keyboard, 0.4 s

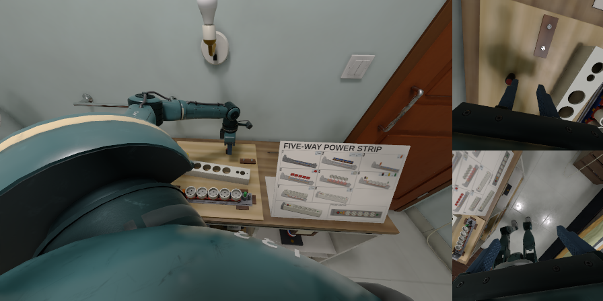R 381 164 4, 0 100 0, 68 0 -73, 110. L 19 520 536, 0 100 -1, -6 -1 -100, 37. Base. Head 47 45. Camera 602, 0 70 71, 100 0 0

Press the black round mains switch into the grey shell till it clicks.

L> a8 f15 w35
